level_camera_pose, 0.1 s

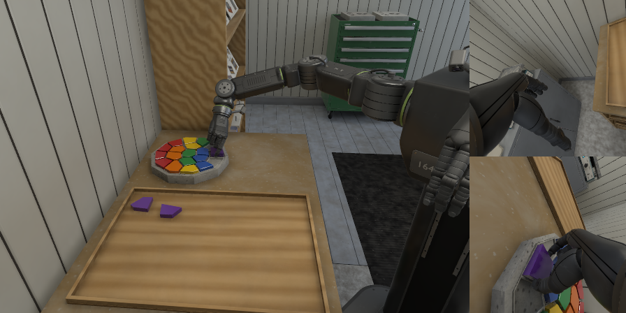R -70 542 964, -33 95 -2, 9 1 -100, 28, tips 12 11 104, 12 65 105, 5 38 53, -8 36 47, -18 35 42. L 274 246 341, 0 100 0, 77 0 64, 81, tips 13 10 103, 18 -89 104, 3 -90 105, -11 -90 102, -24 -88 86. Base. Camera 586, -1 51 86, 100 1 0
R482635491467595498509501400028t500500500i500500500m500500500r500500500l500500500 L569562335500600500577500564081t500500500i500500500m500500500r500500500l500500500 B500500500

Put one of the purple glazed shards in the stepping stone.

R482636491467595498509501400013t500511499i501489499
